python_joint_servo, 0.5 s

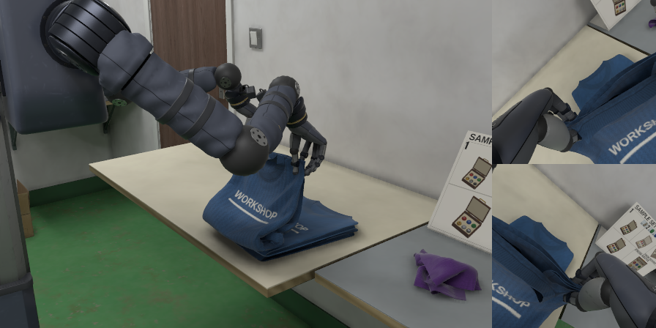R joints 45 18 -49 82 27 -81 39, 605 -90 1029, -17 -1 -98, 98 7 -17, 2, tips 16 33 126, 24 49 125, 3 52 127, -13 47 121, -27 49 109. L joints 46 24 -52 86 31 -79 43, 600 122 1029, -17 -1 -98, -98 3 17, 3, tips 16 -34 124, 19 -52 126, 4 -51 125, -13 -47 122, -28 -49 109. Torso joints 904. Base. Camera -189 -1136 1489, 49 81 -32, 85 -52 -2
right.servo_j([0.785, 0.311, -0.854, 1.437, 0.472, -1.408, 0.676])
right.gripper.move(0.002)
right.move_thumb(0.016, 0.033, 0.126)
right.move_index(0.024, 0.049, 0.125)
right.move_middle(0.003, 0.052, 0.127)
right.move_ring(-0.013, 0.047, 0.121)
right.move_little(-0.027, 0.049, 0.109)
left.servo_j([0.807, 0.422, -0.916, 1.493, 0.546, -1.381, 0.748])
left.gripper.move(0.003)
left.move_thumb(0.016, -0.034, 0.124)
left.move_index(0.019, -0.052, 0.126)
left.move_middle(0.004, -0.051, 0.125)
left.move_ring(-0.013, -0.047, 0.122)
left.move_little(-0.028, -0.049, 0.109)
torso.move(0.904)
base.move(0.000, 0.000, 0.000)

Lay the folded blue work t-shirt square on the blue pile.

right.servo_j([0.807, 0.296, -0.848, 1.385, 0.481, -1.390, 0.651])
right.gripper.move(0.000)
right.move_thumb(0.018, 0.064, 0.115)
right.move_index(0.019, 0.036, 0.120)
right.move_middle(0.005, 0.042, 0.122)
right.move_ring(-0.013, 0.047, 0.122)
left.servo_j([0.829, 0.398, -0.914, 1.437, 0.552, -1.365, 0.726])
left.gripper.move(0.000)
left.move_thumb(0.017, -0.057, 0.115)
left.move_index(0.019, -0.038, 0.120)
left.move_middle(0.005, -0.044, 0.122)
left.move_ring(-0.013, -0.048, 0.122)
left.move_little(-0.028, -0.050, 0.109)
